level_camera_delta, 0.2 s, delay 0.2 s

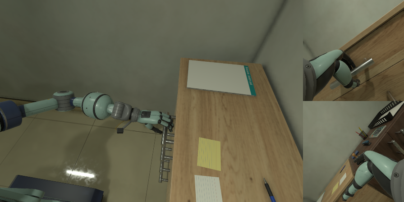R -177 432 -65, 68 11 72, 72 10 -69, 96, tips 15 -12 123, 21 106 124, 4 106 125, -13 107 122. L 52 656 396, 62 78 -10, -77 63 12, 40, tips 15 -19 124, 21 -74 125, 4 -73 125, -12 -74 122. Camera 1352, -1 76 65, 100 1 0

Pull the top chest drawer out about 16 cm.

R500500500 L500500500500500500474t500484500i500511500m500511500r500511500
